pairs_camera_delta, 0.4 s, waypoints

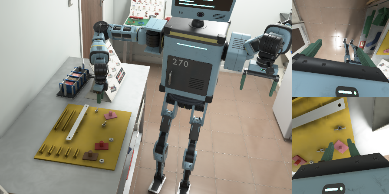R -278 14 1833, -8 84 54, 20 -52 83, 42. L 468 -30 1273, -7 84 54, -94 -23 24, 110. Base. Camera 1130, 7 -84 -54

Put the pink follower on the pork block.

R: position x=+61 y=+45 z=-1 rotation rx=+0.4 ry=-5.6 rz=-4.2 | L: position x=+0 y=+1 z=+0 | base forward=+0 left=+0 turn_left=+0.0
